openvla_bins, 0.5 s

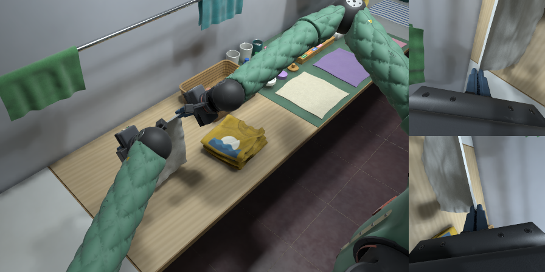R -74 -72 1099, -67 19 72, -46 -86 -21, 3. L -231 40 987, -54 9 84, 46 86 21, 2. Base. Camera 1027, 2 -70 -71

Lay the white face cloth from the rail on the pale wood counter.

108 137 166 103 145 111 0 106 137 165 103 146 110 0 128 128 128
